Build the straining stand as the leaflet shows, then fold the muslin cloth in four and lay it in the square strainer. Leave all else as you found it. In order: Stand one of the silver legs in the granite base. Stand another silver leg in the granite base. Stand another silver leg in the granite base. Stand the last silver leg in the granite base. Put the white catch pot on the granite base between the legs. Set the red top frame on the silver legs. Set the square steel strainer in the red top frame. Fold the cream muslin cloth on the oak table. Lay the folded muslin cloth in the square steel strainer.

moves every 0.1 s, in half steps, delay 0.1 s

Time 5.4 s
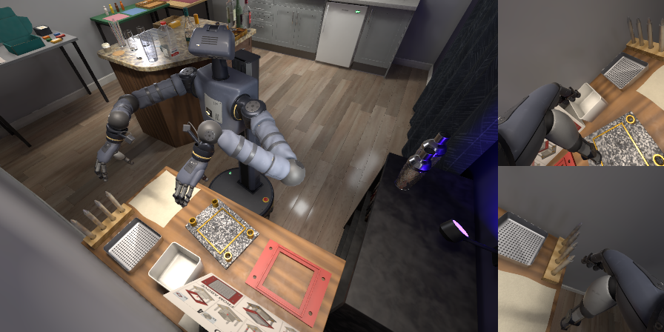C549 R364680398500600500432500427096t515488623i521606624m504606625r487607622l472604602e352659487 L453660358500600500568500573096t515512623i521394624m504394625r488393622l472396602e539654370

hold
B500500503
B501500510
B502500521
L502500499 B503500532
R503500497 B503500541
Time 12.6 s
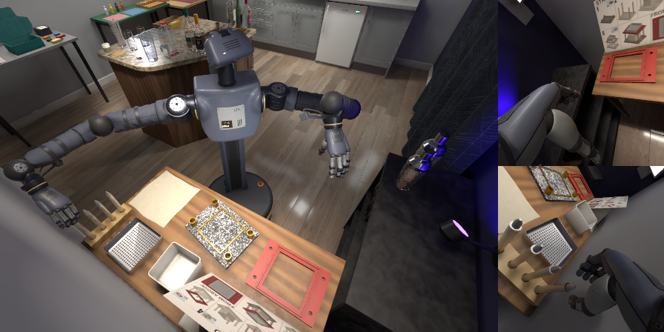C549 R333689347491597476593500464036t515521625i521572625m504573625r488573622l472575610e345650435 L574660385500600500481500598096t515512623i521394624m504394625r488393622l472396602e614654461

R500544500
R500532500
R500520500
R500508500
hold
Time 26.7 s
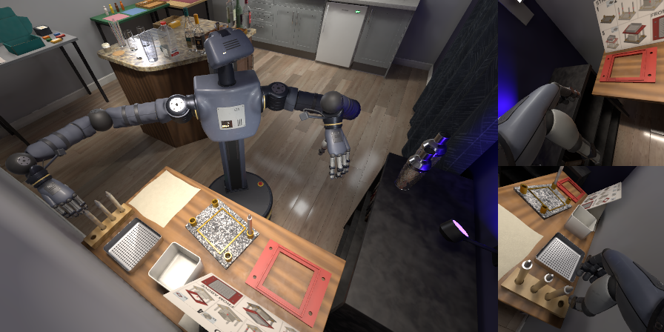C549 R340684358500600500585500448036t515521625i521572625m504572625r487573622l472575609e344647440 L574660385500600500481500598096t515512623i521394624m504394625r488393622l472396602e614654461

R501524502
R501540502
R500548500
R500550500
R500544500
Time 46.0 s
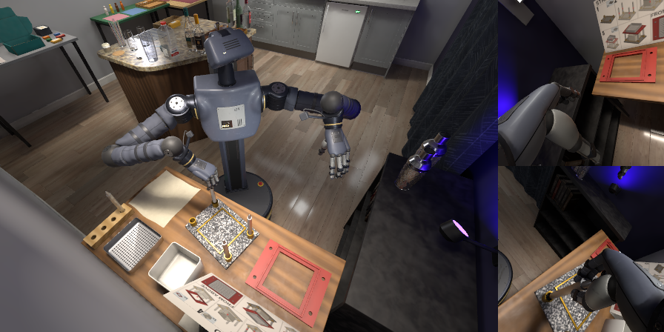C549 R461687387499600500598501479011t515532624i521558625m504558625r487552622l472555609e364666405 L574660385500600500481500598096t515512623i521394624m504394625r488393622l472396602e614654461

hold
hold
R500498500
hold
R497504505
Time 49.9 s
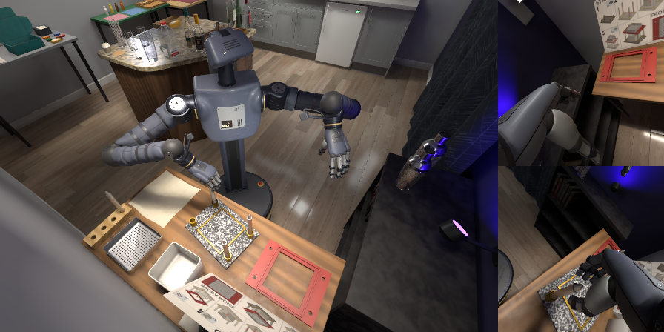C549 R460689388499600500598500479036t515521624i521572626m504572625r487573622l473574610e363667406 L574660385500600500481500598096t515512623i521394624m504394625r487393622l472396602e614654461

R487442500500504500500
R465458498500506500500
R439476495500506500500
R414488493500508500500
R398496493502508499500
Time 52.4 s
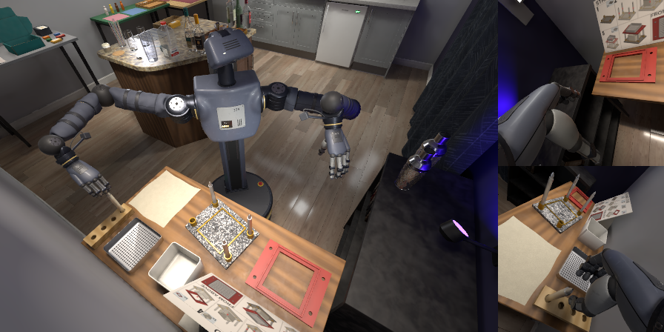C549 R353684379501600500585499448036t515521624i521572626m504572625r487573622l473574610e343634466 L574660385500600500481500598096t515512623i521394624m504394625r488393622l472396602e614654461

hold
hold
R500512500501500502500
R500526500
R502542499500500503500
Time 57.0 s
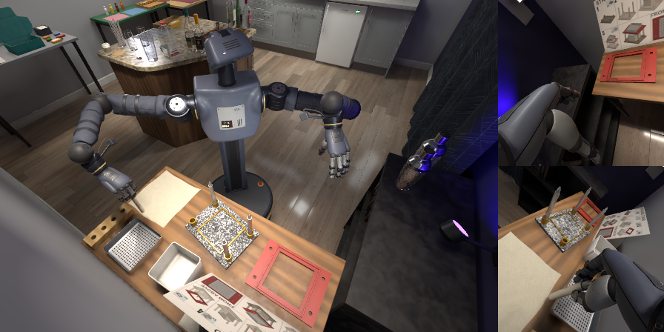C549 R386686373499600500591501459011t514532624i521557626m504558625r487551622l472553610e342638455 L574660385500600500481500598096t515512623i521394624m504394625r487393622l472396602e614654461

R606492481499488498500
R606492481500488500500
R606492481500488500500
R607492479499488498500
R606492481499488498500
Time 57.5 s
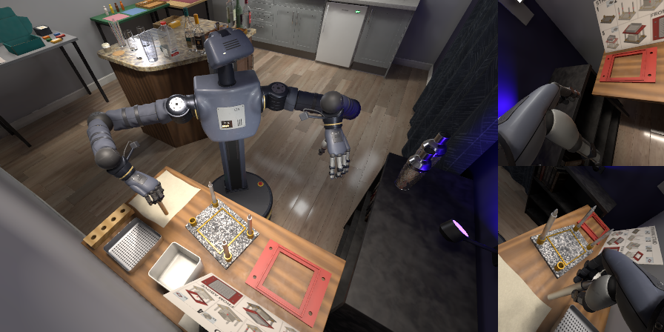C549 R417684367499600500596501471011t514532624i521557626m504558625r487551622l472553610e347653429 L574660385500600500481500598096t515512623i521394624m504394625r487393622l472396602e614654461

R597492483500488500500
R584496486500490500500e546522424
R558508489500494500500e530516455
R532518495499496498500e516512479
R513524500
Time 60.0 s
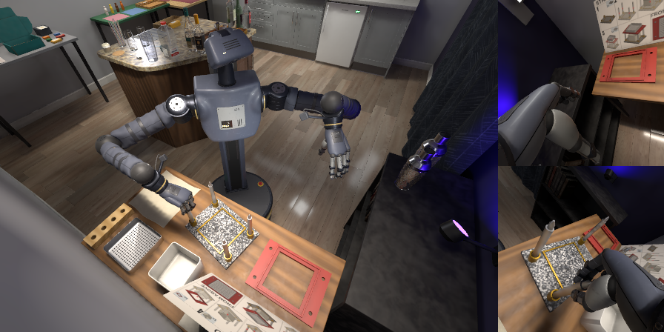C549 R438696364500600500598500480011t515532624i521557626m504558625r487551622l472553610e355662416 L574660385500600500481500598096t515512623i521394624m504394625r488393622l472396602e614654461

hold
hold
R498500501t501504499i500497499m500498499
Rt499500500i500499500m500499500
Rt500499500i500502500m500502500r500502500l500502500
Rt500498500i500503500m500503500r500503500l500503500
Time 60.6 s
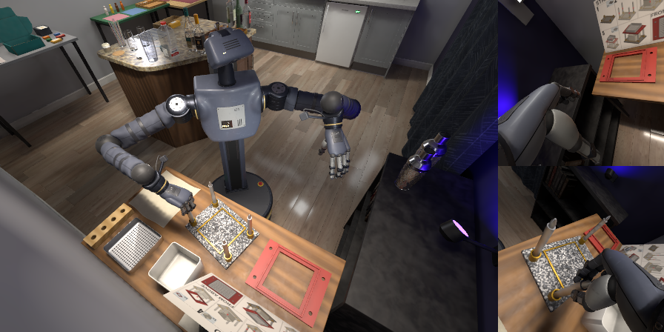C549 R438697365500600500598500480012t515531624i521557626m504558625r487551622l472553610e355662417 L574660385500600500481500598096t515512623i521394624m504394625r488393622l472396602e614654461

Rt500497500i500504500m500505500r500505500l500505500
Rt500493500i500510500m500508500r500508499l500510500
Rt500491500i500513500m500511500r500519500l499517500
Rt501494500l500515500
Rl500511499
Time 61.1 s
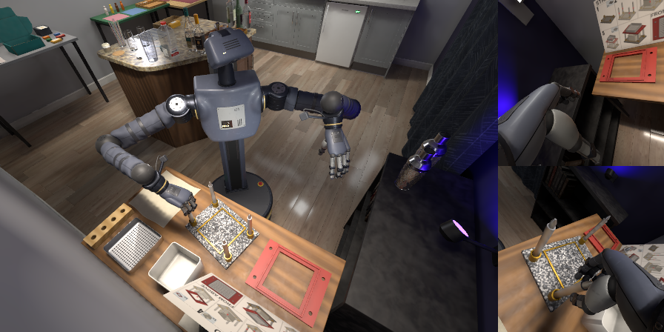C549 R438697365500600500598500480028t514524624i521567626m504567625r487562621l472564610e355662417 L574660385500600500481500598096t515512623i521394624m504394625r488393622l472396602e614654461

hold
hold
Ri500499500
R500494500
R500482500
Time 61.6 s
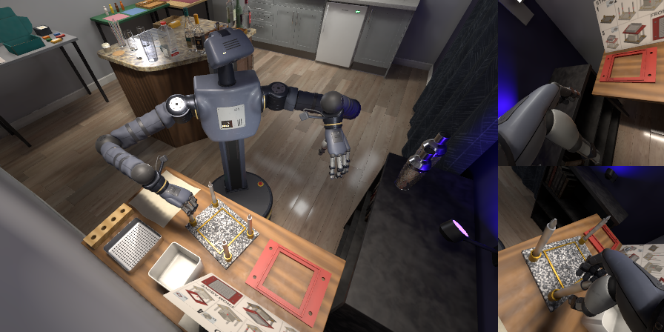C549 R438697365500600500598500480036t515521624i521573626m504572625r487573622l472575609e355662417 L574660385500600500481500598096t515512623i521394624m504394625r487393622l472396602e614654461

R500468500
R501456502
R501448502
R500446500
R500454500
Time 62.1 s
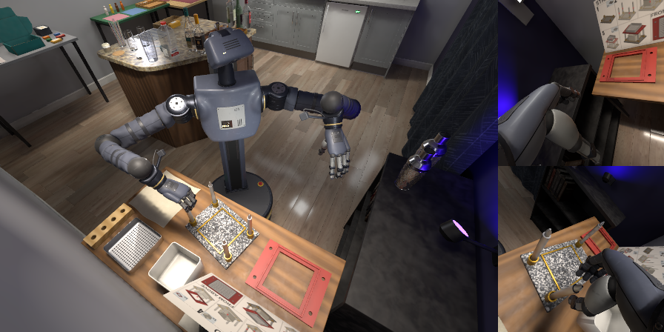C549 R438688365500600499598500480036t515521624i521572626m504572625r487573622l472575609e355661415 L574660385500600500481500598096t515512623i521394624m504394625r488393622l472396602e614654461

R500468500
R499482498
hold
hold
hold
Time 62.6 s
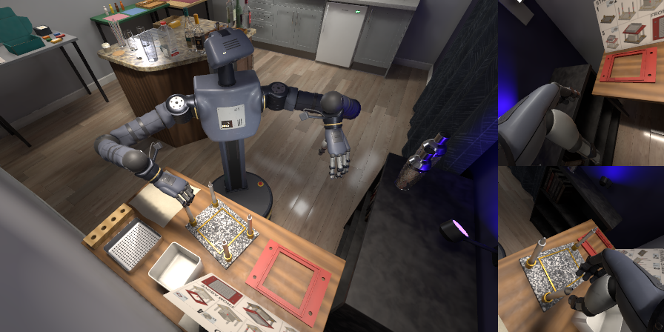C549 R438681365500600500598500480036t515521624i521572626m504572625r487573622l472575609e356659413 L574660385500600500481500598096t515512623i521394624m504394625r488393622l472396602e614654461

R494500487t500505500i500493500m500495500r500495500l501494500 L494504499500504500500
R486500470499502496500 L485508497498510501500
R474500446498504491500t500505500m500495500r500495500l500494500 L471516493497520500500
R464500424498504488500t500505500i500497499m500496500r500495500l500496500 L460520492496528501500
R458502411497506487500t500504499i500497499m500499500e511504486 L451526491496534501500
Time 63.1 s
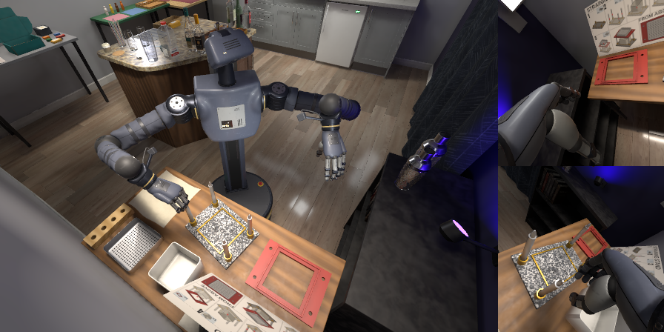C549 R435681356504600499598496478025t515526624i521565626m504567625r487568622l472569609e357660413 L570662384500600499491501600096t515512623i521394624m504394625r488393622l472396602e614655461

R454506406496506485500t500502500i500499500m500498500r500498500 L449528488496538501500
R455518407496506485500t500502500i500499500 L447530489496538501500
R459536412496506485500t499500500i500501500 L447530489496538501500
R464562424495508484500 L447530489494538502500
R468578436495508484500 L447528489494536502500
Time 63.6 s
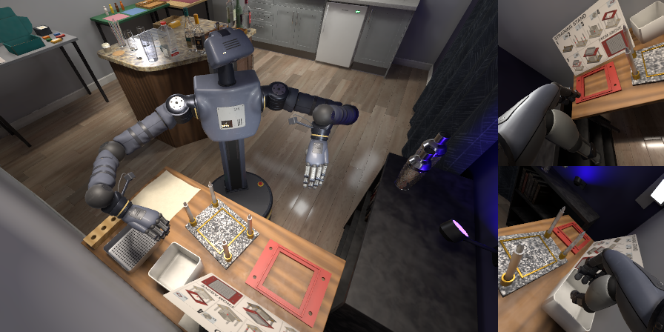C549 R424686332518598496595482474019t515530624i521563625m504564625r487565622l473567609e362664407 L556670381498600495525505597096t515512623i521394624m504394625r488393622l472396602e613659458

R474582449494506487500 L454524491496532501500
R479576458495504488500 L464520494497526500500
R486560473 L478514495498518501500
R494540487497502497500 L487508497498510501500
R497518497e497500503
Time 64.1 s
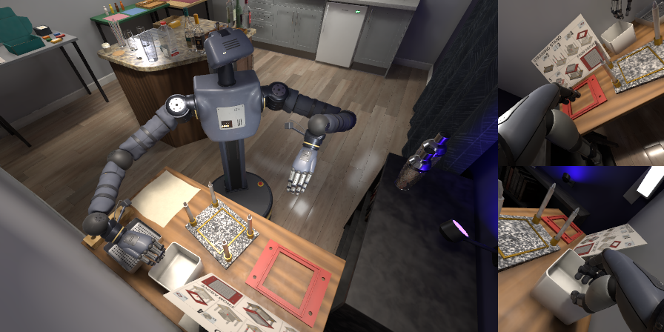C549 R418705321528596492591471470020t515529624i521564625m504564625r487565622l473567609e367673405 L546675379496600493547508588096t515512623i521394624m504394625r488393622l472396602e611664454

Re496494501
hold
hold
R500520500
R499538498
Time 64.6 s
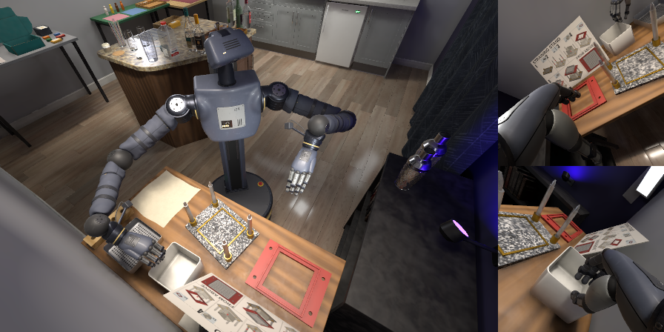C549 R418708320528596491591471470020t515529624i521564625m504564625r487565622l473567609e367673405 L546675379496600492548509587096t515512623i521394624m504394625r488393622l472396602e611664454

R499554498
R497558500
R500550500
R500532500
R501514502
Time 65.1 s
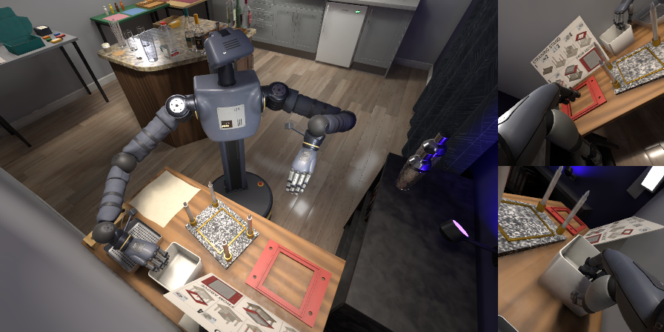C549 R418720320528596491591471470020t515529624i521564625m504564625r487565622l473567609e368678406 L546675379496600492548509587096t515512623i521394624m504394625r488393622l472396602e611664454

hold
hold
R500500500
Rt500503500i500497500m500496500r500496500l500496500
Rt500504500i500496500m500495500r500495500
Ri500496500m500495500r500495500l500496500
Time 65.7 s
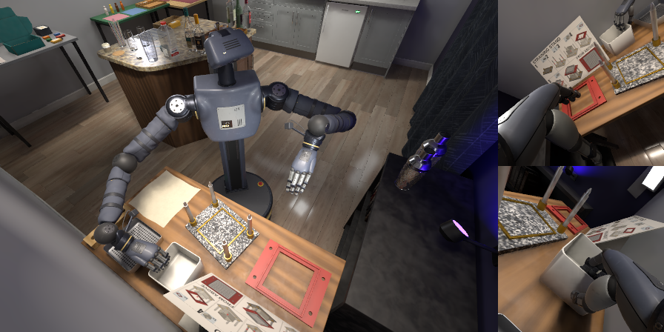C549 R418721320528596491591471470017t515531624i521563625m504562625r487563622l472565609e369679406 L546675379496600492548509587096t515512623i521394624m504394625r488393622l472396602e611664454

Rt500504500i500495500m500495500r500495500l500496500
Rt500503500i500496500m500495500r500495500l500496500
Rt500503500i500495500m500494500r500495500l500496500
Rt500504500i500495500m500494500r500494500l500496500
Ri499500500r500495500l500496500
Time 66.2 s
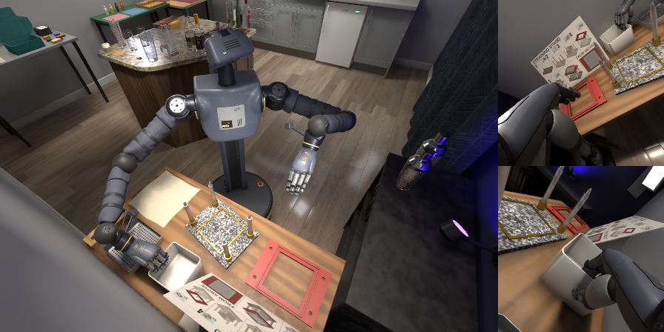C549 R418721320528596491591471470004t515536624i521557626m504554626r487555622l472559609e369679406 L546675379496600492548509587096t515512623i521394624m504394625r487393622l472396602e611664454

Rt500504501l500496500
Rt500503499i500496499m501498499r500495500l500492500
Rt501511495i500491497m501496497
Rt502519491i499487495m501493496
Rt502521490i499488495r501496498l501499500
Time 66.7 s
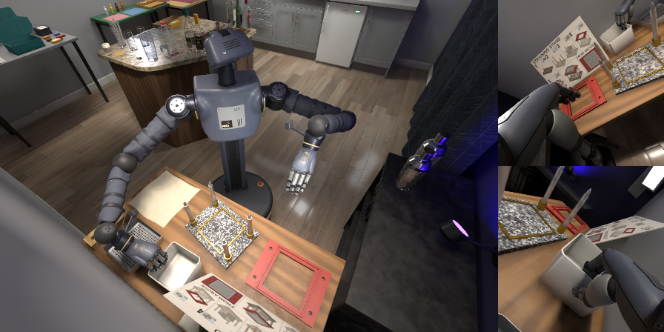C549 R418721320528596491591471470000t515539624i521554625m504551625r487548622l472549609e369679406 L546675379496600492548509587096t515512623i521394624m504394625r488393622l472396602e611664454

R500500500500502500500t502520491
R500496500
R500486500t502519492
R500472500
R500460500
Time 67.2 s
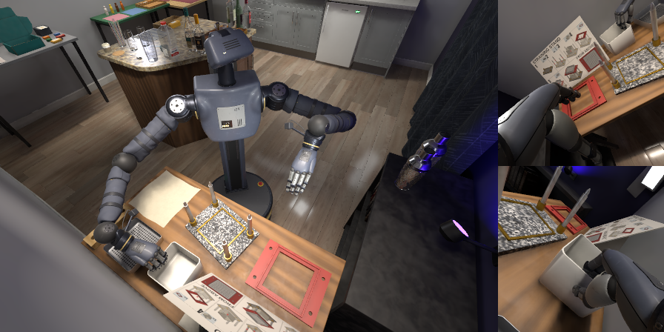C549 R418719320527596491591471469000t516540623i521554625m504551625r487548622l472549609e368678406 L546675379496600492548509587096t515512623i521394624m504394625r487393622l472396602e611664454

R498450501
R500440500
R500438500
R500452500
R500470500
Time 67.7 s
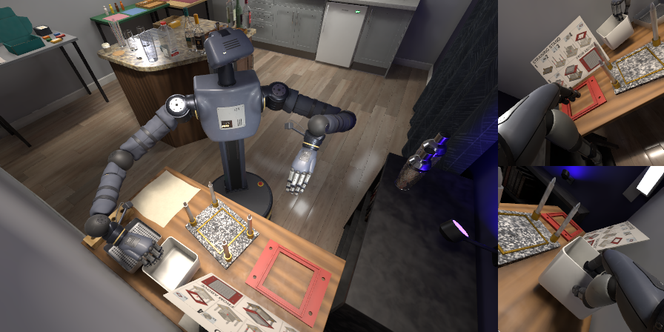C549 R418706320527596491591471469000t516539623i521554625m504551625r487548622l472549609e367674406 L546675379496600492548509587096t515512623i521394624m504394625r488393622l472396602e611664454

R500486500e496488498
hold
R498498501
hold
hold
hold
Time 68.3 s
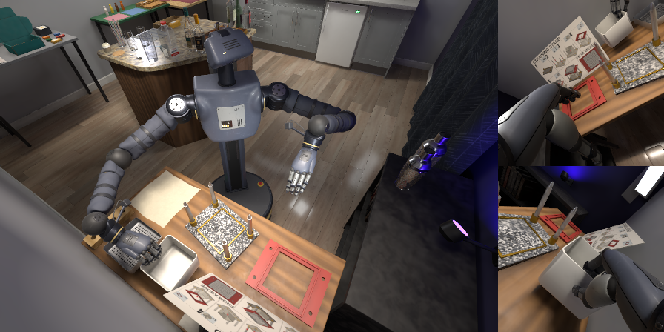C549 R418703320527596491591471469000t516539623i521554625m504551625r487548622l472549609e366672405 L546675379496600492548509587096t515512623i521394624m504394625r488393622l472396602e611664454

R506484508499504498500
R513466515499512498500
R520440528499520498500t500519492r501496498
R526420535499528498500
R534406542497532500500
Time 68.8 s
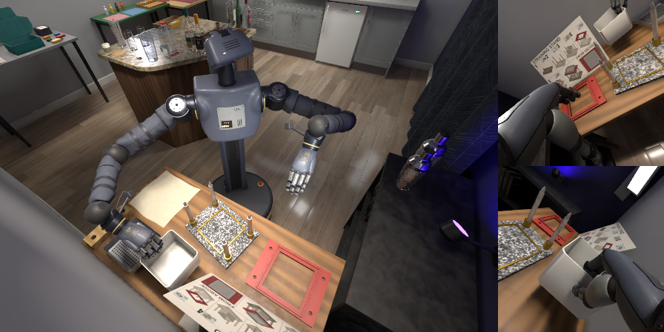C549 R421695324526596488587471460000t516539623i521554625m504551625r487548622l472549609e362669409 L546675379496600492548509587096t515512623i521394624m504394625r487393622l472396602e611664454

R537402542497534500500
R538400544499536498500
R540400542500536497500
R543400543499538498500
R547406544499538498500
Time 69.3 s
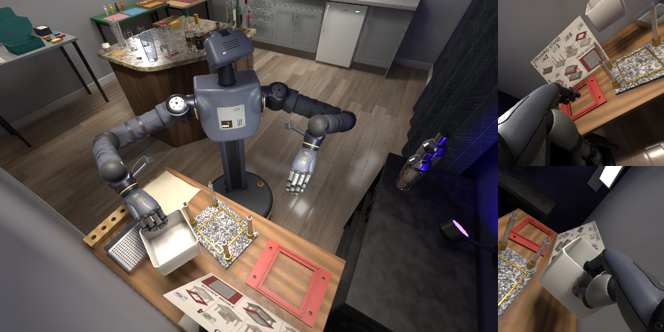C549 R432666336520596478568471432000t516539623i521554625m504550625r488547622l472549609e355657416 L546675379496600492548509587096t515512623i521394624m504394625r488393622l472396602e611664454

R559422553499538498500
R569444562500538500500e529478456
R577468572500538500500
R582486578500536500500
R585496578500534500500
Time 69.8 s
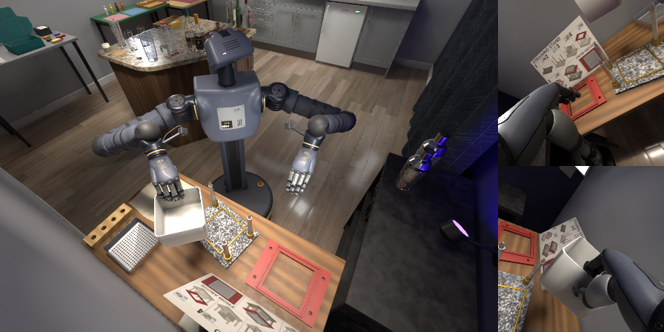C549 R447654351511595472544470415000t516539623i521554625m504550625r488547622l472549609e360653407 L546675379496600492548509587096t515512623i521394624m504394625r487393622l472396602e611665454

R583500577500534500500
R584506574500534500500e616454418
R581514568498536501500e619426431 Le503494503
R569536552498538501500e612424450
R555560535500538500500e598430469
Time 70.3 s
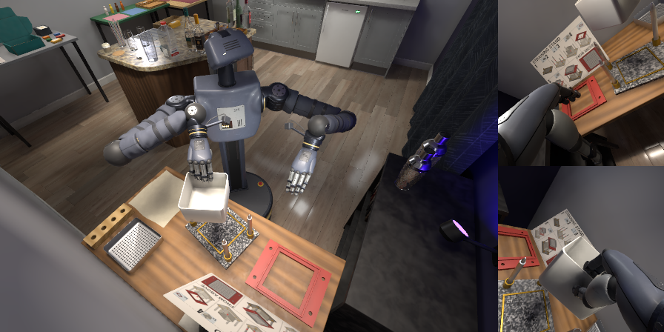C549 R469656369502595469515469406000t516539623i521554625m504550625r488547622l473549609e387643386 L546675379496600492548509587096t515512623i521394624m504394625r487393622l472396602e611664454

R537586514500538500500e586444482
R524600498500538500500i499488495m500496498e581456488
R519608492500538500500e584478488
R521610491498538501500e594494488
R521610491500538503500e599500491
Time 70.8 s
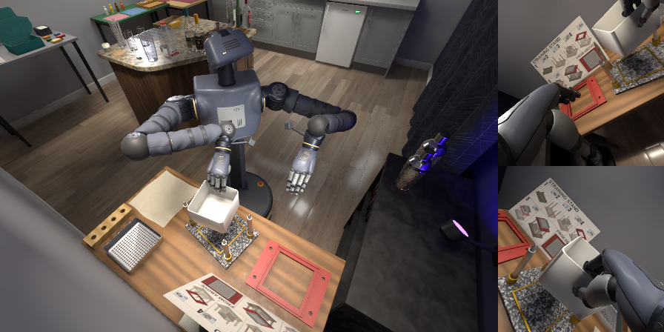C549 R477684371489595471479469407000t516539623i522554625m504551625r488547622l473549609e415630379 L546675379496600492548509587096t515512623i521394624m504394625r488393622l472396602e611664454

R521608491501538502500e597504495
R518600490500534500500e592504502
R514588489500530500500e578516503
R508562494498518501500e547522500
R502540499e519524498
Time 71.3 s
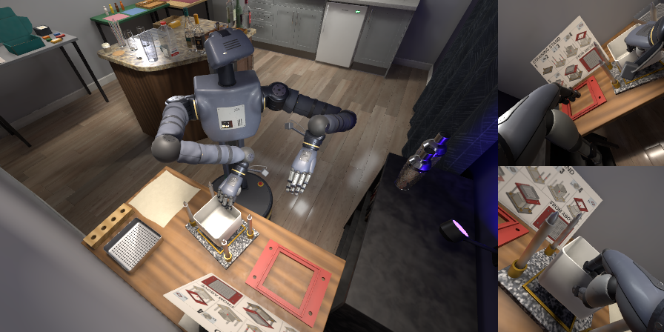C549 R481708368481595475455469416000t516539623i522554625m504551625r488547622l473549609e434632379 L546675379496600492548509587096t515512623i521394624m504394625r487393622l472396602e611664454

R498518501e507512499
hold
R501498502500500500500
hold
hold
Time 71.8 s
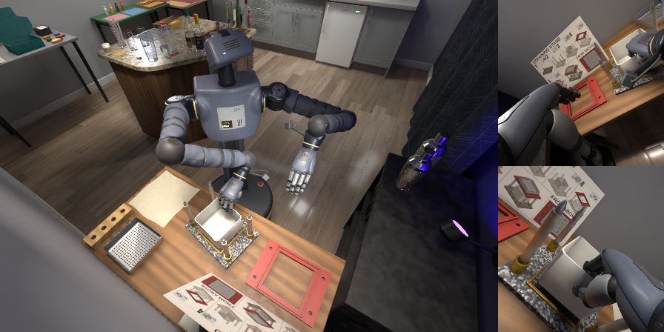C549 R481712369480595475454469417000t516539623i522554625m504551625r488547622l473549609e437635379 L546675379496600492548509587096t515512623i521394624m504394625r487393622l472396602e611664454

R498504501
R500508503
R501510502498502501500
R502508499t499519493i498487495r501495497
R500504497
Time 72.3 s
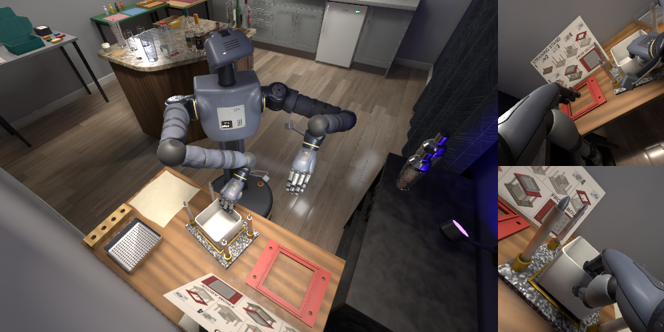C549 R481714369480595475454469417000t516539623i522554625m504551625r488547622l473549609e437636379 L546675379496600492548509587096t515512623i521394624m504394625r488393622l472396602e611664454

R501500494
R499500493
R499500493497500500500
R499504498494500499500
R500510503493500501500
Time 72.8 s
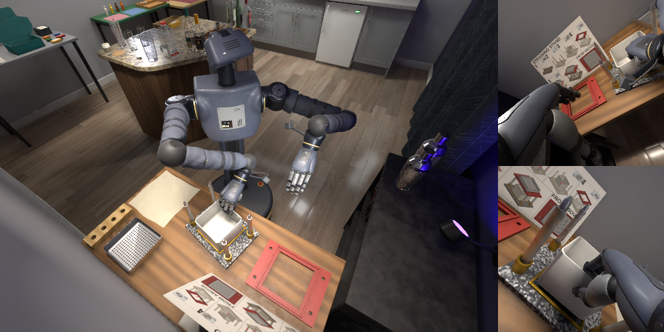C549 R482714367481594474453467418000t515539624i521553625m504550625r487547621l473549609e438637379 L546675379496600492548509587096t515512623i521394624m504394625r488393622l472396602e611664454

R498512507490500500500
R498512507490500500500
R498508507
hold
hold
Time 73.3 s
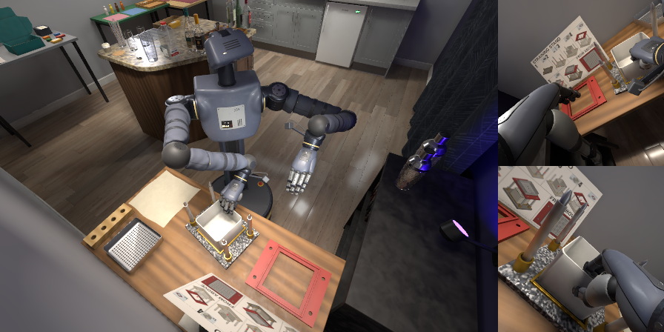C549 R481716369481593469454463419000t515539624i521553625m504550625r487547621l473549609e440639379 L546675379496600492548509587096t515512623i521394624m504394625r488393622l472396602e611664454

R500500500498500501500
R500502500t500515494i499490496m500498499r501497498
R498502501500500500500t500505499i500497499m500499500r500499499
Rt500499500i500501500m500501500r500501500l500501500
R499502498t500498500i500502500m500502500r500502500l500502500
Rt500496500i500503500m500503500r500503500l500503500
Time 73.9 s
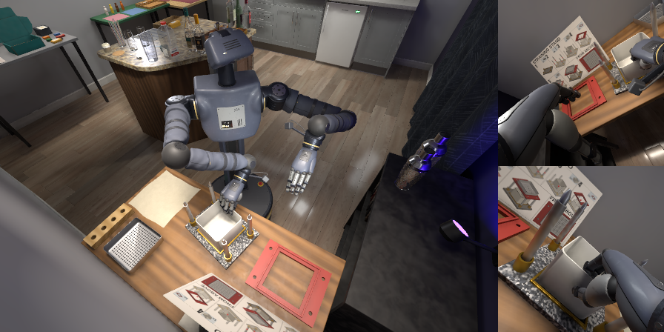C549 R481717369481593469454463419001t516538624i522555626m504552625r487549622l473550609e440639379 L546675379496600492548509587096t515512623i521394624m504394625r488393622l472396602e611664454

Rt500496500i500504500m500504500r500504500l500505500
Rt499490500i500508500m500511500r500516501l499515500
Rt499494500m500510500r500514500l500513500
Rr501508500
Rr500503500l500504500
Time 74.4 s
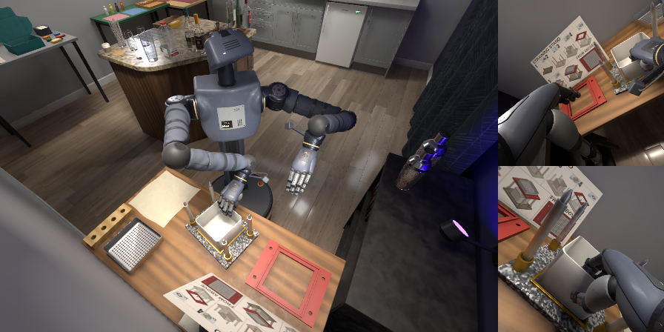C549 R481717369481593469454463419020t515529624i521564626m504563625r487564622l473565609e440640379 L546675379496600492548509587096t515512623i521394624m504394625r488393622l472396602e611664454

R500496500r500501500l500502500
R500486500
R498474501
R498458501e493468504
R500444500e492456506
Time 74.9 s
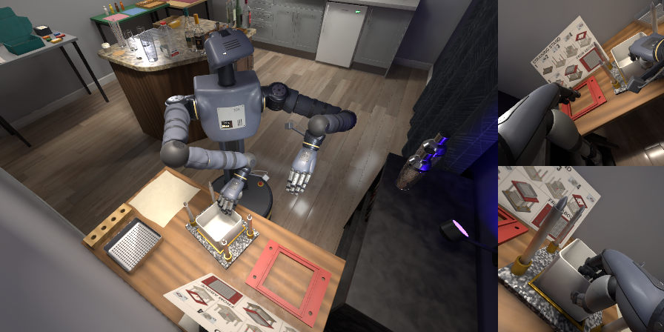C549 R481712369481593469454463419020t515529624i521564626m504564625r487565622l473567609e439636379 L546675379496600492548509587096t515512623i521394624m504394625r488393622l472396602e611664454

R500426500e486446509
R500414500e488422517
R500408500e494400531
R501408502e492400538
R501418502e493410542
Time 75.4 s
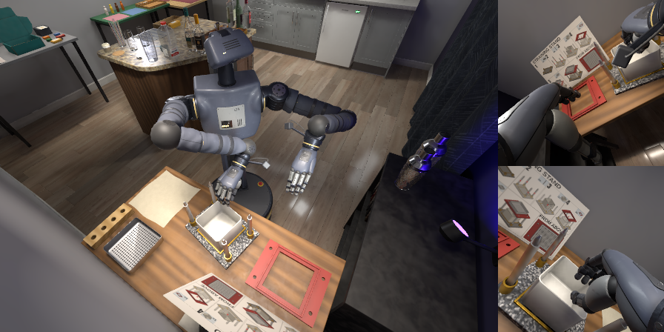C549 R481692368481593468454463419020t515529624i521564626m504564625r487565622l473567609e437620383 L546675379496600492548509587096t515512623i521394624m504394625r487393622l472396602e611664454

R498434501e491430536
R497454500e492460522
R499474498
R500488497
hold
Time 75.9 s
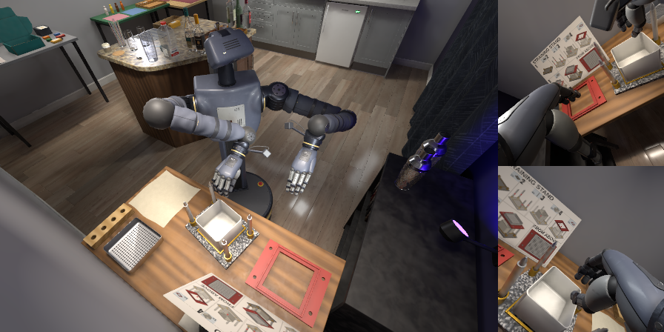C549 R481679369481593469454463419020t515529624i521564626m504564625r487565622l473567609e434605390 L546675379496600492548509587096t515512623i521394624m504394625r488393622l472396602e611664454

hold
hold
R498494501 L500484500
R498488501 L500464500
R500478500 L498438501
R500470500e495472519 L497418500
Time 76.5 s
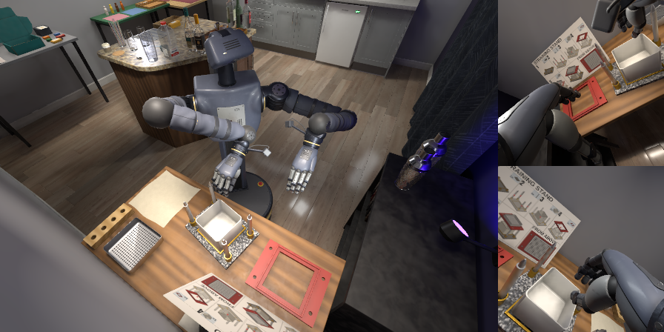C549 R481677369481593468454463419020t515529624i521564626m504564625r487565622l473567609e434604391 L546672379496600492548509587096t515512623i521394624m504394625r487393622l472396602e611663453

R498460501e497456531 L499402498
R498452501e491458530 L500394500
R500446500e485468525 L498392501
R500442500 L498392501
R499440498e483468527 L500392500
